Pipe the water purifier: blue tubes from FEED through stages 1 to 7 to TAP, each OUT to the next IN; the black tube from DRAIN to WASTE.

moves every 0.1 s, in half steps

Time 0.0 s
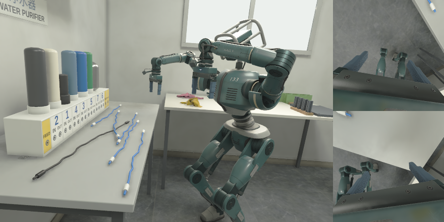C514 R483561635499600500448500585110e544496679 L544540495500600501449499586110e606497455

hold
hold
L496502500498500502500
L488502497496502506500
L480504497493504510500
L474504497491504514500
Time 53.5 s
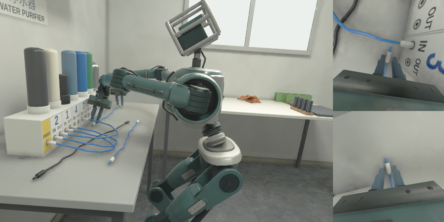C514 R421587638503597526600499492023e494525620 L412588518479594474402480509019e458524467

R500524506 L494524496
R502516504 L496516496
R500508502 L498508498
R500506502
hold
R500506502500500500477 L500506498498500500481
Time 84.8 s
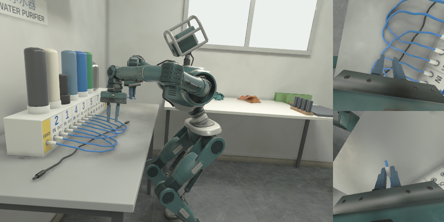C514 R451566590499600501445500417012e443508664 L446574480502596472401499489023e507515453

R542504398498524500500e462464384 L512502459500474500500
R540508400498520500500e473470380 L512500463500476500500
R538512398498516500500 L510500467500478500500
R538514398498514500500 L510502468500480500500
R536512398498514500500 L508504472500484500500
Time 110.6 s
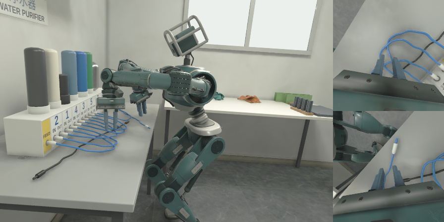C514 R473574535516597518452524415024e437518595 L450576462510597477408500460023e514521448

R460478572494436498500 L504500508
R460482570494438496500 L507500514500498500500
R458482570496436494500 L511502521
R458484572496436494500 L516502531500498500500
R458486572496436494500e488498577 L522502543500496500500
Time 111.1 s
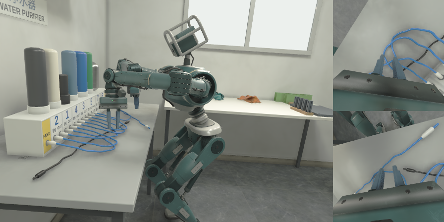C514 R462569554508598519508519402024e431518614 L452576467510597477409500459023e514521448

R458490572496436494500e494490580 L525502553
R456492572498436492500e497492582 L529502562500496498500
R456494572498436492500e505484580 L532502568502494498500
R454496572498436492500e507494585 L536504574502494500500
R456498572500436492500e509502581 L540504578500494500500
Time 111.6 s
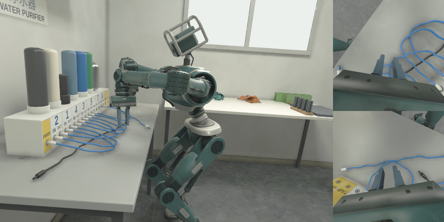C514 R451567574502598519562513423024e431515636 L460577483511597477411500455023e512521449

R456502572502436492500e516496577 L540504580500494498500
R454504572502436492500e520498577 L540504580502494498500
R452506571502436492500e520514573 L540504580502494498500
R452510571502436492500e522524573 L540504580500492498500
R452512571504436492500e526520572 L538504578
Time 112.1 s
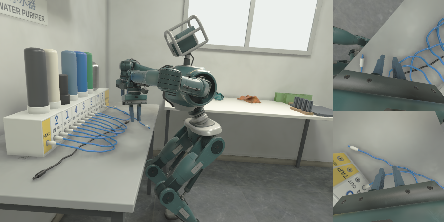C514 R438569593497598520595509470024e436518656 L470578504513596477414500450023e504519454

R452512571504436492500 L534504570502494500500
R452514569506436492500 L531502562502494500500
R450516571506436494500 L527502554
R450516569506436494500 L521502545500496498500
R454516566506440496500 L518502535
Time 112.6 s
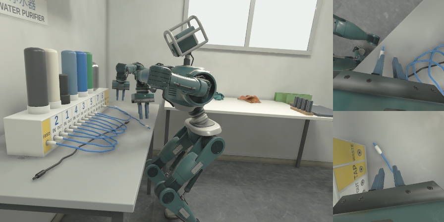C514 R425573612491597521596503528024e445524673 L478578520514596478416500446023e494518462

R457516560506444496500 L513502525502498500500
R467512546506458498500 L509502517
R478508531504470498500 L506500508
R489504513 L502500504
hold
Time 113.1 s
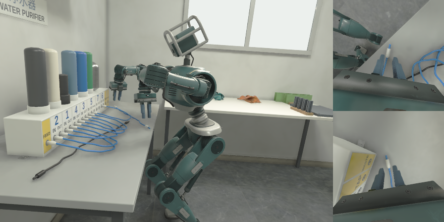C514 R418576623485597521582500558024e452527681 L480579524514597479416500445023e492518464

hold
hold
R498514500 L500510498e500498502
R496530502 L500524496
R494544506500498500500 L502534494
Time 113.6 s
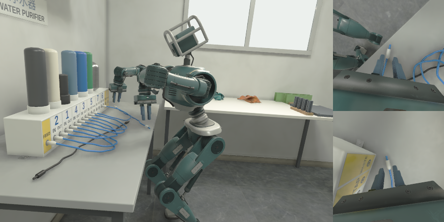C514 R417580623485597521582500558024e452528681 L480582524514597479416500445023e492518464

R494548506 L502538494
R494542506 L502536494
R496534506 L502532494
R498524504 L502524494
R498516502 L502518496
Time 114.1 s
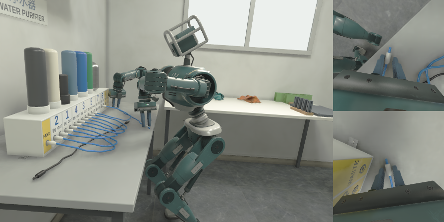C514 R416589624485597521581500558024e452531682 L481590522514597478416500446023e492523463

R498510502
hold
hold
R500502502500500500476 L500500500500500500477
hold
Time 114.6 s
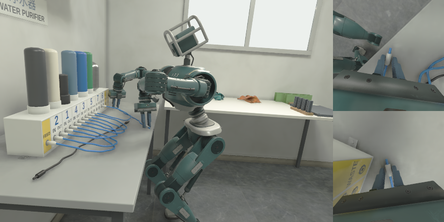C514 R415589624484597521581501558016e452531682 L481591522514597479416500446015e492524463

hold
hold
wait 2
R500494500 L498492500500502500500
R500480500 L496478502500506500500
R498454496500494500500e500480498 L490456507498516500500
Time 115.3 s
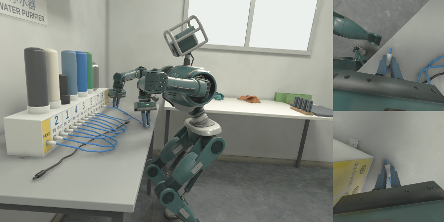C514 R416588624485597521581500558012e452531682 L480589522513597478415500447012e492523463

R501432490498488502500 L481436513498526500500
R499412484498482502500 L469418518500540502500
R499406482500480500500 L459412524500550502500
R499414478500476500500 L448418531500560504500e484452537
R497430474498474502500 L440432537500564504500e488442541
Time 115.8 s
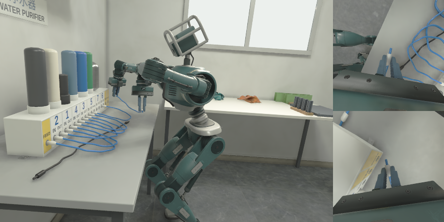C514 R416566620481597517570502571012e452524681 L471569528503597475401499483012e489512469

R498450472498472502500 L436452538500566504500e486456541
R500472470500472500500 L432474540500566504500e480484537
R498488468498472500500 L428488542500566504500
R498496468498472500500 L425494544500566502500
R500500468498472502500 L425498544502566502500
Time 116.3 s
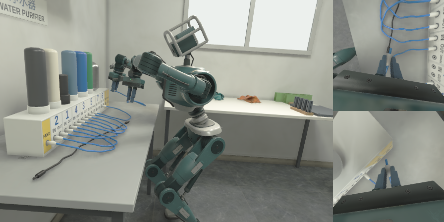C514 R415559612476597510550503587012e449521677 L453561539487597478409498542012e483507480

R500500466498472502500 L425500544502568504500
R498502468496472500500e494492492 L428500542502568504500
R498504468496470500500 L427502544502568504500
R500510470498472500500 L428510542502566502500
R500522470498472500500 L430522542502566502500
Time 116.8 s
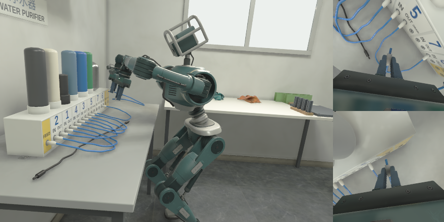C514 R415560604474596501526506597012e447520675 L434562550477597491449496586012e477512487

R500538470498472500500 L432538540502566502500
R500554472498474502500 L436554538502564502500
R499568474498478502500 L444568533502552502500
R499574478498482500500 L450572529502540502500
R501560486498490500500 L465560520502524502500
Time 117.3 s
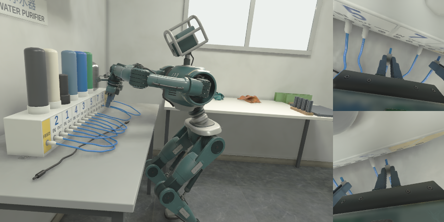C514 R414575597473596494504507600012e445526673 L418577560476597506498494600012e472524494

R501540490498496500500 L477542513500512500500
R500518496 L492520506
L498506502500500500500
hold
R502500500
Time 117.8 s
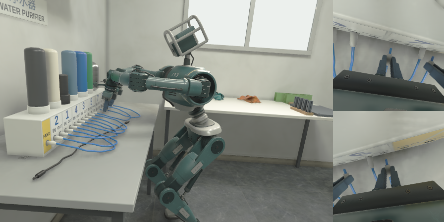C514 R414580596473596493502508600012e444528673 L415583562476597507503493600012e471528496

R500500500 L500500500
R494500500 L492500500
R486500499500498500500 L486500501498500500500
R482500501 L482500501496500500500
R482500501 L482498501
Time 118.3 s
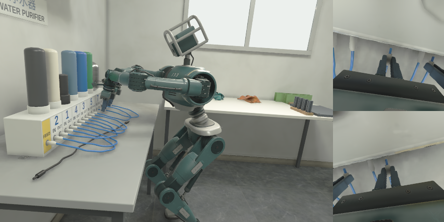C514 R412580596474596493501508600012e444528672 L412583562476597506503495600012e470528498

R484498499 L482498499
R484498499 L484500499
R484500499500500502500 L484502501500500502500
R484502499 L482502501
R486502499 L484504499
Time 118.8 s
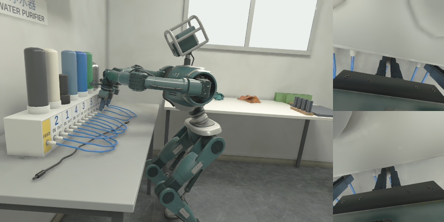C514 R408580596473596493501507600012e443528671 L409582562477597505503496600012e470528501

hold
hold
hold
R484502499500500502500 L482504499500500504500
R476504501500500504500 L474504501
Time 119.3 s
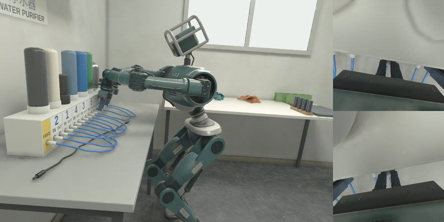C514 R408580596473596493501507600012e443528671 L408582562476597505504496600012e470528502

R470504500 L466504500
R464504500 L460504500502500508500
R464504500 L460506500
hold
hold
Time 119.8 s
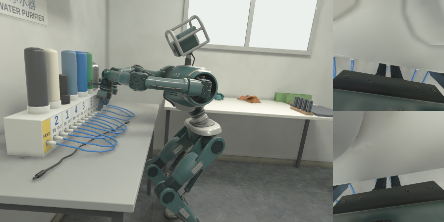C514 R406580596474596494501507600012e443529670 L407582562475597504503496600012e469528504

hold
R488502499498500504500e502490500 L486502499502500500500
R502500500498500500500e504494504 L502500498502500496500
R506500500e504496504 L506500498
R504500500
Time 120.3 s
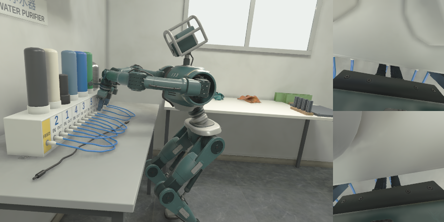C514 R406580596474596493501508600012e443528671 L406582562475597504503496600012e469527502

L504500500
hold
L502500500
R500502500 L490500499502500498500
R496504500500500498500 L478498499502500500500
L470498500
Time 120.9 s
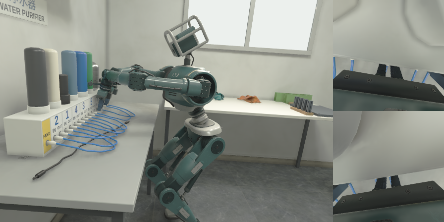C514 R406580596474596493501508600012e443528671 L406582562475597504503496600012e469528503

R496506498 L466498500502500502500
L466500498
hold
hold
R500502500 L486500499504502502500
R502500500 L502500498504502498500
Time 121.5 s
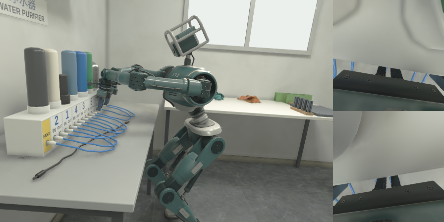C514 R406580596474596493501508600012e443527671 L406582562477597504503497600012e469528504

L506500498
R500500500
L504500500502500496500
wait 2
L502500500502500498500
R500500500500500500510 L500500500500500500510
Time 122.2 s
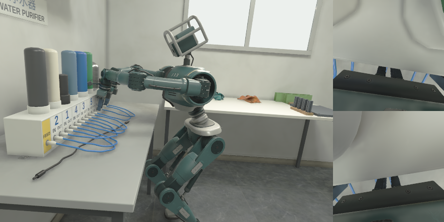C514 R406580596474596493501508600012e443527671 L406582562477597504503497600012e469528504

R500500500500500500508 L500500500500500500508
hold
hold
hold
R504492500 L502492500
R508482500 L508482498
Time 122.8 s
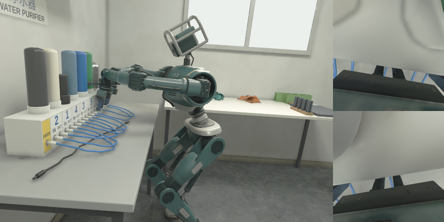C514 R407579596474596493501508600020e443527671 L406582562477597504503497600020e469527504

R518466507 L518466493
R527454516500504500500 L529454484500496500500
R534454532498516496500 L538454468500488500500
R535462550498528492500 L541466448500476500503
R530476572497542488500 L536484428500464498500
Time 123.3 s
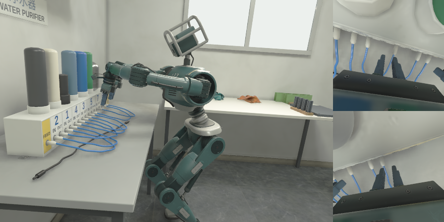C514 R414569602476597494512509599020e448525677 L414572555476597502494497600023e472521494

R523490585495552486500 L533496414500454498500
R517496593491560483500 L531504406498448498500
R509498593491560483500 L531506404498446500500
R493498592489560485500 L532506402500444500500
R477498589489562487500 L532506398500442498500
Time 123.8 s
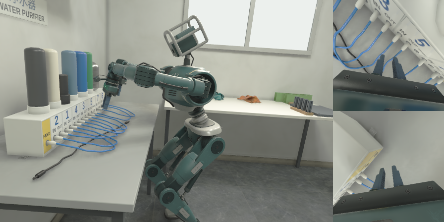C514 R417567626488599495561511578020e463529690 L423572530478597490449497586023e481520477

R459498584487560489500 L532506398498442498500
R446500577487558489500 L534506396498440498500e545492448
R432502566484558491500 L536506394500440498500
R421502550486554495500 L536506394500440498500
R410504529488550497500 L536508396498440498500
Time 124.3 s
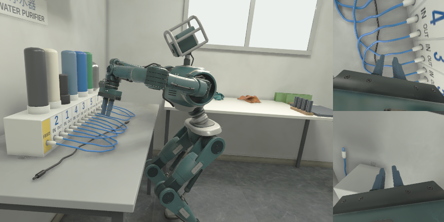C514 R402567645492599486593512534020e467530693 L432573503487597479412498547023e494519462

R401506514488546499500e458486470 L536506396498440498500
R396508502488542501500 L536506398500442498500
R394508494488540503500 L536506400500442498500
R397516486490536503500 L536508402500442498500
R399520480492532504500 L534506402498444498500
